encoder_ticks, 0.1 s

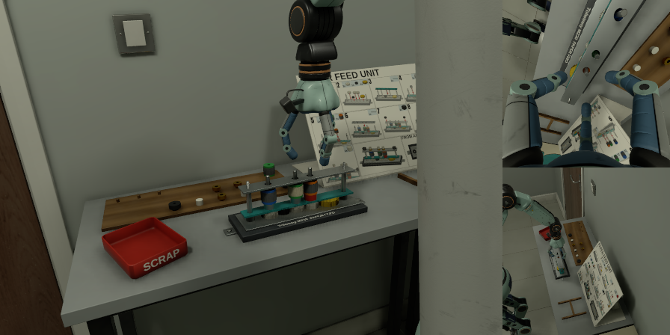R joints -3 16 119 -1 35 6, 406 18 134, 3 0 -100, 100 -4 3, 66, tips 0 -41 146, 35 20 147, -36 20 147. Torso joints 271. Base. Camera -199 371 357, 89 -31 -34, -36 -93 -7
2019,2235,3402,2040,2445,2111,66,0,-41,146,35,20,147,-36,20,147,271,0,0,2048

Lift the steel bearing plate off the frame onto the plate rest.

1990,2246,3410,2026,2413,2146,66,0,-41,146,36,20,147,-36,20,147,271,0,0,2048
